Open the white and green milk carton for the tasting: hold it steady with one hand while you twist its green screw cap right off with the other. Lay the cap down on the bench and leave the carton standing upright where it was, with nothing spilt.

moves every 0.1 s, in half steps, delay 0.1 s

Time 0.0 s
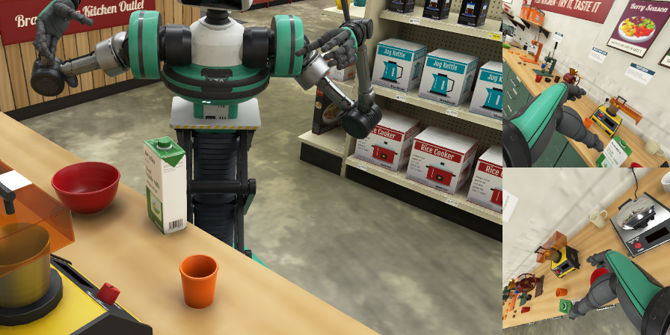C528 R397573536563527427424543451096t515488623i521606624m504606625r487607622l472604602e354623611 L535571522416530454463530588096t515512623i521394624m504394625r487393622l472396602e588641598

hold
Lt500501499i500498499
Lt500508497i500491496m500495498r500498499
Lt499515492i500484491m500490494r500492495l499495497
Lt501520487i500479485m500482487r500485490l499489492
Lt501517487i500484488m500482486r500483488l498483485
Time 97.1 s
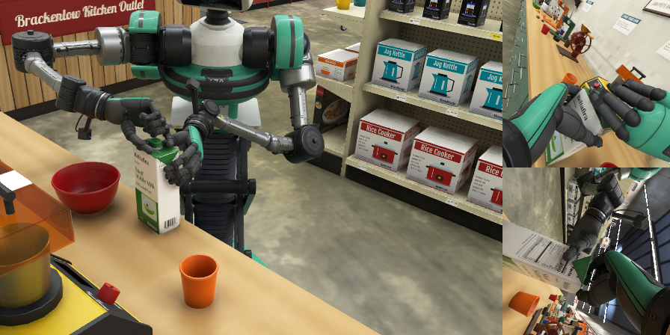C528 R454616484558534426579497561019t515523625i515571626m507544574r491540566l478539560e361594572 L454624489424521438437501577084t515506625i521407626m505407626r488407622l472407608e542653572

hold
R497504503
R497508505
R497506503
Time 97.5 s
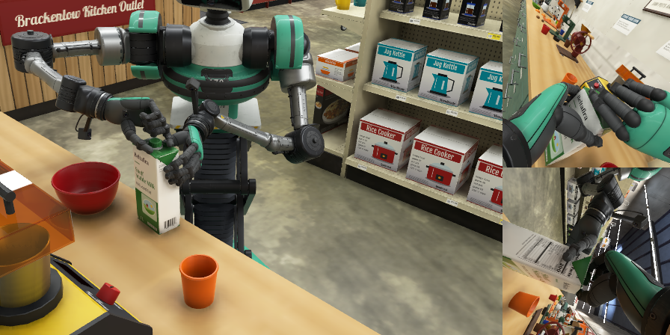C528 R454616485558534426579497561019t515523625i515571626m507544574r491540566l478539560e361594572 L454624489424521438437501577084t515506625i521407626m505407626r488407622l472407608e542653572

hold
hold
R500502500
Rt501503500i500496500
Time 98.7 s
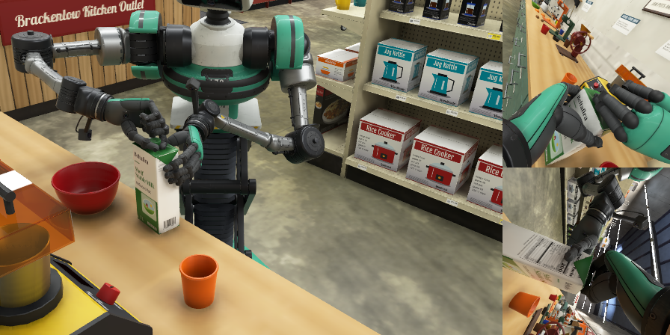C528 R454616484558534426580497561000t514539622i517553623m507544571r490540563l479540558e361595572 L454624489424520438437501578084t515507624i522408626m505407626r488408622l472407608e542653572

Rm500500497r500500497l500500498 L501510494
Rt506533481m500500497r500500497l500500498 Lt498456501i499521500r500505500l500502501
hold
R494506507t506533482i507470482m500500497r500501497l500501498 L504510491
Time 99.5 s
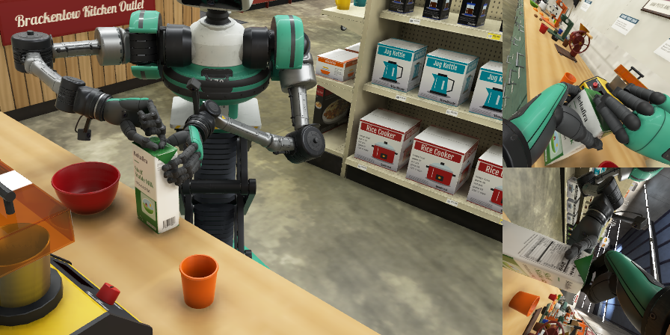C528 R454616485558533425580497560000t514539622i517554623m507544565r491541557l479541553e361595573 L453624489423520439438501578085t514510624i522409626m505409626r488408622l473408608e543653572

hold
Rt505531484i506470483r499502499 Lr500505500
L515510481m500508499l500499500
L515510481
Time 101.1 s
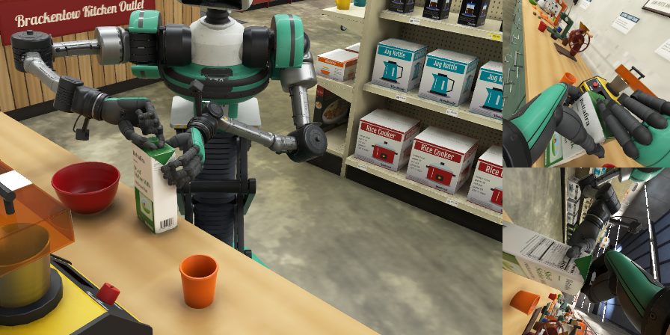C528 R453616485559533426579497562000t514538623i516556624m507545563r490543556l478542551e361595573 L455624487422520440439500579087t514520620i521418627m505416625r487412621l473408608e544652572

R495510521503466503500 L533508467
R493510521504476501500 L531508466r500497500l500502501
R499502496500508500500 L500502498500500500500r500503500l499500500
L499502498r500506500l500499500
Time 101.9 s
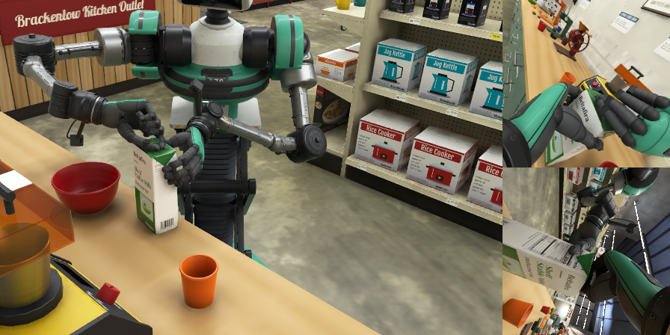C528 R454616484567533434571498570000t515539622i517552622m507545563r490543556l478542551e364596569 L454624488422519441439500580084t515511623i521412626m504411625r487410621l473409609e544653573

R496504509 L518504478
R495506511 L526506471
R494508515 L531508464t502445500i500519499m500507499r500501500
Ri507469480 L534510463t502444501r500498500
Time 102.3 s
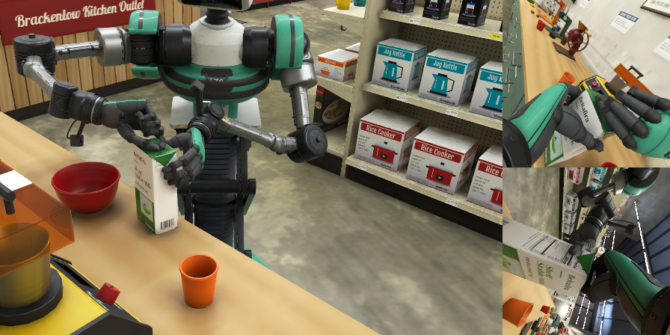C528 R454616484567532433571498570000t514539622i517553623m507545563r490543556l478542551e364596568 L454624487421519441440500580085t515513623i520413626m504412625r487412621l473408608e545652573

hold
R500502498500500500500 L499500498500500500500t502442502
R499502498 L498500500r500503500
Li499519499m500508500r500505500
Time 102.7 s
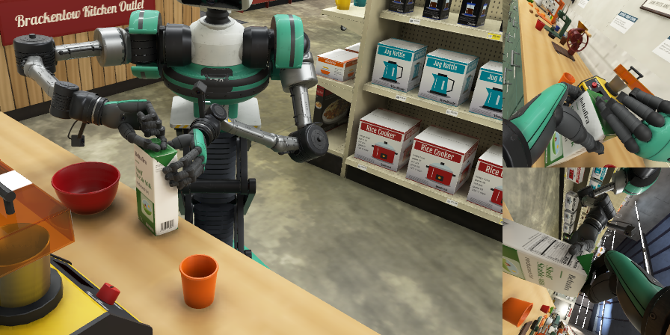C528 R455616483567532433571498570000t514539622i517552622m507545563r490543556l478542551e364596568 L455624487421519442441500581085t515512623i521413627m504412625r487410621l473408608e545653573

Lt502451500i499524498m500513499r501508500
Lr501508500
L506502491
R496504509 L512504486
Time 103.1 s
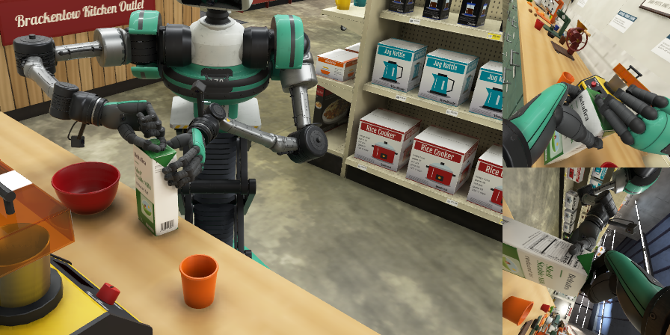C528 R455616483567532432572498570000t515540621i517552622m507545563r490543556l478542551e364596568 L454624487420519442441501581083t515508624i521410626m504409625r487409621l473408608e545653573

R495504511 L517504481
R495506513 L520506476
R495508513 L523508473t502447500i500519499m500508499r500503500
Lr500499500
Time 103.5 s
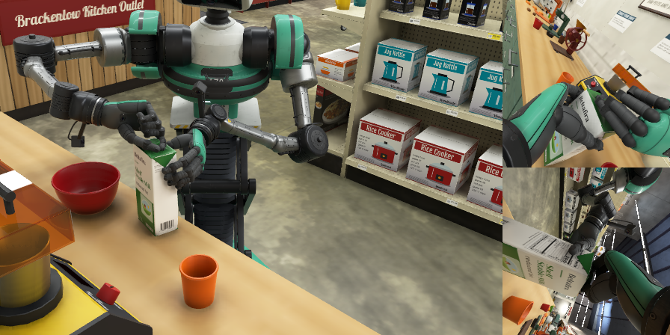C528 R455616483566531432572498569000t515539622i517552622m507545563r490543556l478542551e364596568 L455624487420518443442501582084t515511623i521413626m504412625r488411621l473408608e545653573

hold
hold
R488508522502490500500 Lr500502500
R482508531502480500500
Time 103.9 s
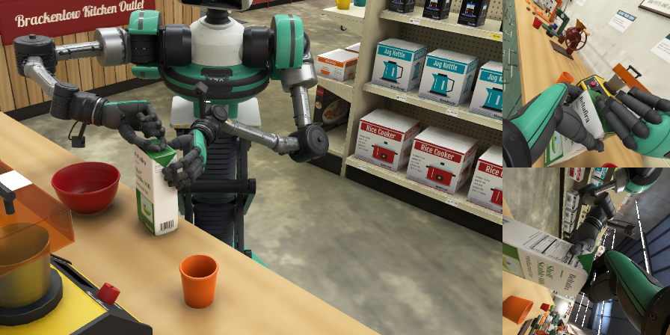C528 R455616483566531432572498569000t515539622i517552622m507545563r490543556l478542551e364596568 L455624486420518443443500582085t515512623i521413626m504412625r488410621l473408608e546653573

R478510532501472502500 Lm500506500
R478512530501466502500 Lr500499500
R479514526503460503500 Lt503442502r500498500
R482514524503458503500
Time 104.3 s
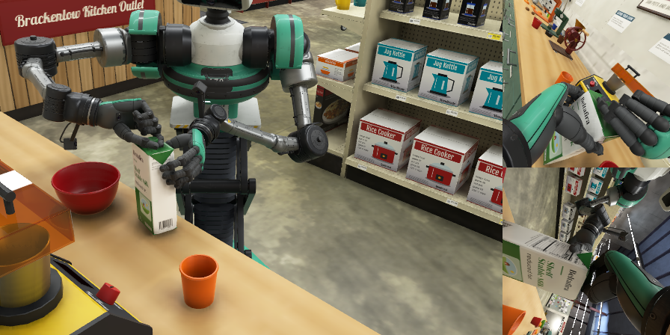C528 R453616486576530443561499580000t514539622i517553622m507545563r490543556l478542551e366596566 L454624487419517444443501582086t513517621i522417626m504414625r488412621l473408608e545653573

R483516520503458503500 Lr500501500
R481516520503460503500 Lr500503500
R481516518503472503500 Lt504439504
Lr500498500
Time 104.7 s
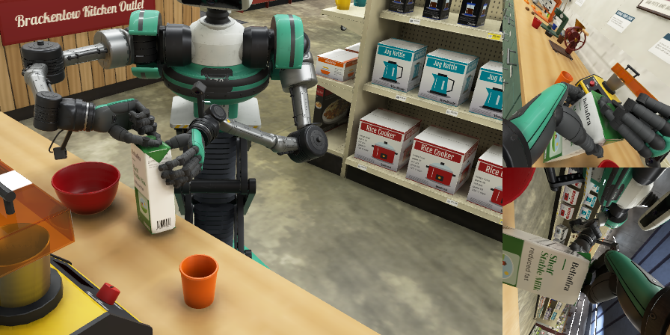C528 R453615488589530465537498593000t514537622i517550621m507545563r490543556l478542551e374597557 L454624488419517444443501582086t512519620i522419626m504416625r488412621l473408608e545653573

Ri506475484 L524506469
Lt508445503i499505500
R499500504t511528484i504483488 Lt511513498i500481500m500493501
Rt509521488i502488492 Lt502531499
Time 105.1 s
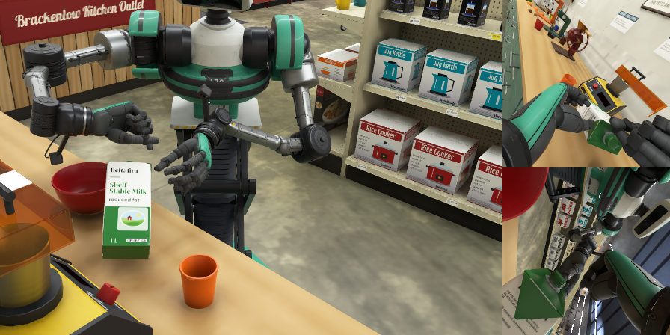C528 R451618490590532471532497595000t510552616i520536614m507545563r490543556l478542551e374598557 L458625483420519442441501581026t513465626i521430625m504418625r488410621l473408608e547652573

Rt505486508i496521511m499499512r500497510l501497508 Lm500494500
R502500500t505487508i496518511
Ri497515509 Li500499500
Ri498510506l500500502
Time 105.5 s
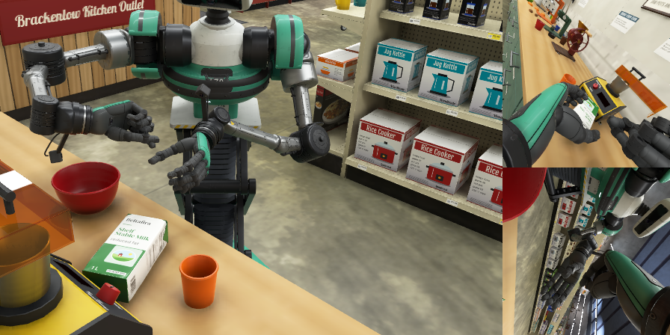C528 R451617491590532470532497595000t509551619i519541620m506544572r490540563l479539557e374597557 L457625484421518442441500581069t515495625i521411625m504411625r488410621l473408608e546652573

R498498500500502502500t507492505i498509504 L503500503
R495496495505512503500t507491504i499509503 L517498514e521498505
R496496493505512503500t506494502i500504502m500500498r500501499l500500499 L517498516
Rt506495502m500500497r500501498l501501498 L508498508
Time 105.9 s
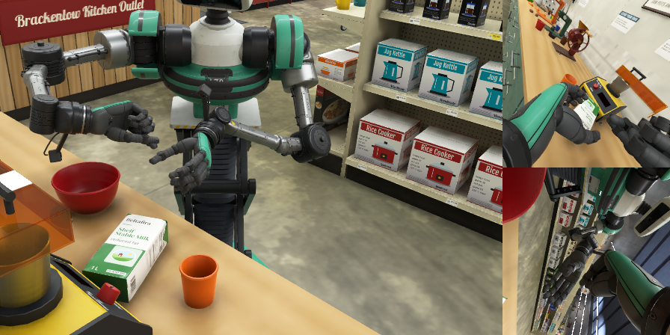C528 R451617490589533468535497594000t508550621i518542622m506544574r490540566l479539559e373597558 L459625484421519442441500581070t515495625i521410625m504411625r488410621l473408608e548652573

R500500500500502500500t506494502i501504502m500500497r500500497l501500497
Rt505494503i500507503m500500497r500500497l500501498
Rm500499499r500500499l500500499
Rt504495502i500506502
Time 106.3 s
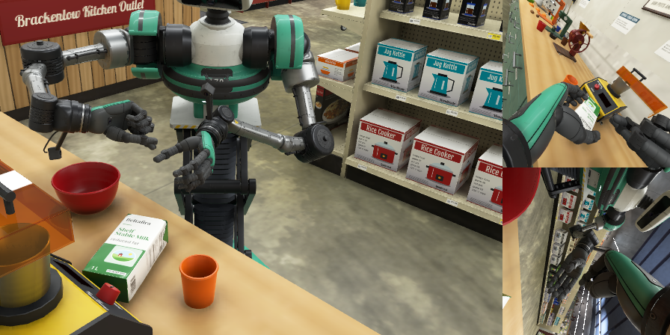C528 R450617489587534465538496592000t509549620i519543623m506544571r490540563l479539557e372597559 L460625485421519442441500581070t515495625i521410625m504411625r488410621l473408608e549652574

Ri500506502m500500501r500500501l500500501
Rt504497501i501504502
R499498498502504500500t503495502i501506503 L505500505t500505500i500496500m500496500r500496500l500497499
R494496490507516504500t502478506i500522506r500500501 L519496517t500510500i500491500m500490500r500491500l499492497
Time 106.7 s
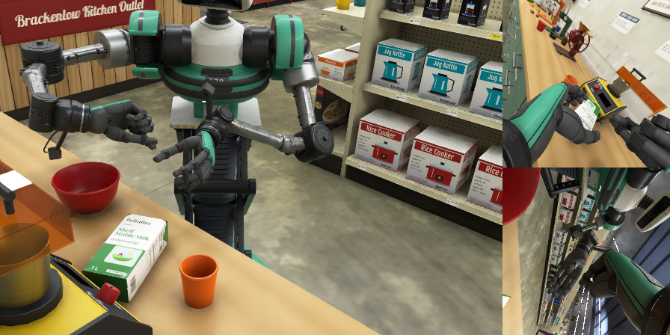C528 R450617489587534466538496592000t509549620i519543622m506544571r490540563l478540557e372597559 L460625485421519442441500581070t515495625i521410625m504411625r488410621l473408608e549652574

R489496485513528507500t498453504i500545505m500500502r500500502l501500501 L534494529t500514499i500489500m500486500r500489500l500490495
R488498483514534510500t499447500i501551501m500500503l500500502 L546492540500502498500t500516496i500484496m500483498r500484498l500489494
R491498479514536510500t503460496i498542495r500500502 L553492546t500517493i500484493m500483494r500483495l500486491e558498531
R493502478513536507500t505479497l500500501 L556492549i500487493r500487495e564494534
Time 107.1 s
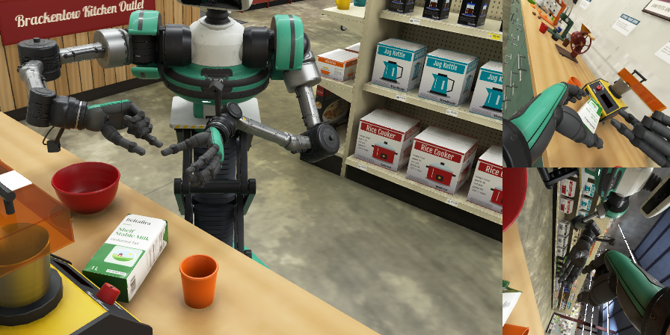C528 R448617486581540456551492586026t508517626i520573629m506544572r490540564l479540558e369596562 L465624489421519442441500581094t515508624i521399625m504398625r487399621l473401605e556653577

R495508478515534508500t504492499i497511497 L556492549502502500500i500493496r500493496
R495510478515534508500t502498500i498506498 L557490547
R497510479514534510500t502500500 L553490544500502498500l499496497
R500516482514534510500t501501500 L548492540
